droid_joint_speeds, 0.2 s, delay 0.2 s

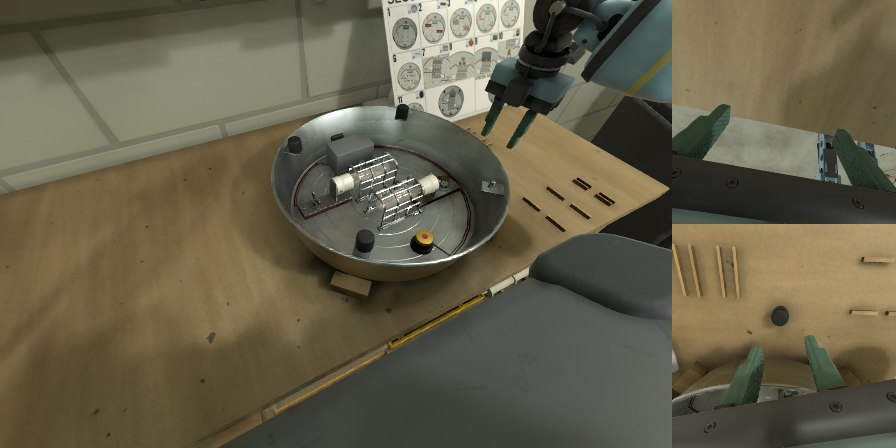R joints 121 76 -83 89 -89 99 -92, 479 -528 97, 0 0 -100, -97 -26 0, 44. L joints 42 100 3 128 108 -96 38, 342 412 149, 0 -1 -100, 0 -100 1, 110. Torso joints 379. Base. Head -26 52. Camera 192 -33 414, 56 -27 -78, -43 -90 0

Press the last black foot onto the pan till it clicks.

[-0.04, 0.00, -0.02, -0.04, -0.01, -0.06, -0.03, 0.60, -0.01, 0.01, 0.01, 0.00, 0.00, 0.00, 0.00, 0.00, 0.000, 0.000, 0.000, 0.00, 0.00, 0.00]
